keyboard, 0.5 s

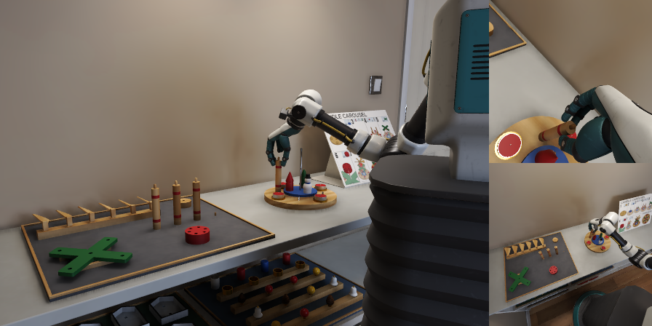R 115 258 1283, 3 100 0, -73 2 68, 19, tips 14 30 124, 25 64 126, 6 65 126, -11 42 56, -22 42 51. Base. Camera 1205, 0 20 98, 100 0 0

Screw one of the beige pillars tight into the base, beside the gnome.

> d1 w1 k1 q53 x8 thumb 1 4 0 index -1 -6 0 middle 0 -1 0 ring 1 -2 10 little 0 -2 8
